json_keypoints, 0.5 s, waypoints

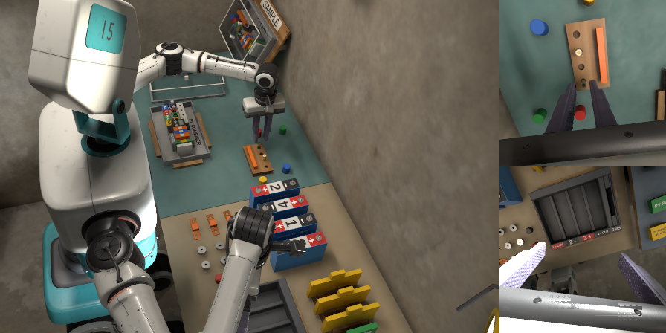R 289 -330 267, 0 0 -100, -42 -91 0, 128. L 546 301 70, 0 0 -100, -100 2 0, 24. Base. Camera 114 -748 1187, 24 62 -75, 95 -30 6
{"right": {"points": [289.4, -329.8, 387.2, 320.6, -262.8, 267.1, 258.1, -397.0, 267.3]}, "left": {"points": [545.7, 301.5, 190.1, 523.3, 302.0, 70.2, 567.7, 300.9, 70.1]}, "base": [0.0, 0.0, 0.000]}

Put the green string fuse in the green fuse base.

{"right": {"points": [289.4, -329.9, 387.1, 320.5, -262.9, 267.1, 258.0, -397.1, 267.2]}, "left": {"points": [544.7, 303.3, 160.8, 522.4, 304.2, 40.8, 566.8, 302.8, 40.8]}, "base": [-0.1, -0.1, 0.000]}
